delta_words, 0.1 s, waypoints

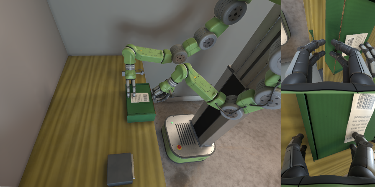R -23 701 621, 4 91 -40, 11 -40 -91, 126, tips 18 -73 147, 18 72 147, -18 73 147, -18 -74 147. L 144 692 558, -47 88 -6, -87 -47 -11, 13, tips 19 14 146, 18 -15 146, -18 -15 147, -18 12 146. Base. Camera 1546, 5 76 65, 100 -7 0

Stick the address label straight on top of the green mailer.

R right 53 down 10 away 5 tipaway 2 close 12t500499499i500489504m500486504r500500499 L right 0t500500500i500500500m500500500r500504501 B500500500
